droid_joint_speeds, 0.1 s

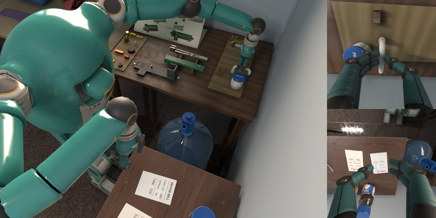R joints 101 68 -66 125 101 -91 -19, 385 -153 272, 0 0 -100, -16 99 0, 35, tips 0 -27 145, 12 25 147, -12 25 147. L joints 76 69 -73 38 -79 76 79, 538 582 87, -2 0 -100, -8 100 0, 7, tips 0 13 145, 12 -12 146, -12 -11 146. Torso joints 444. Base. Camera 620 -383 963, -28 51 -82, 88 48 0

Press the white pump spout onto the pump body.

[0.00, 0.00, 0.00, 0.00, 0.00, 0.00, 0.00, 0.72, 0.000, 0.000, 0.000, 0.000, 0.000, 0.000, 0.000, 0.000, 0.000, 0.02, -0.02, 0.00, -0.05, 0.00, 0.02, -0.03, 1.00, 0.000, -0.010, -0.012, 0.000, 0.013, -0.008, 0.000, 0.016, -0.010, 0.000, 0.000, 0.000, 0.00]
